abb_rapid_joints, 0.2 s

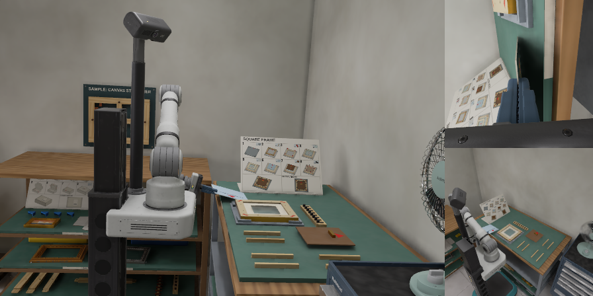R joints -94 49 137 -93 76 96, 249 347 58, 96 9 -25, -25 -3 -97, 0. Torso joints 525. Base. Camera 217 -1526 567, 3 99 -16, 100 -2 5
MoveAbsJ [-94.5,49.5,136.6,-92.6,75.8,96.2], vmax, fine, tool0;
g_MoveTo 0.2;
Set_torso [524.8];
Set_base [0.0,0.0,0.0];

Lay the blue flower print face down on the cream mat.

MoveAbsJ [-93.5,44.2,139.3,-92.9,75.8,93.5], vmax, fine, tool0;
g_MoveTo 0.0;
Set_base [0.1,0.0,0.0];
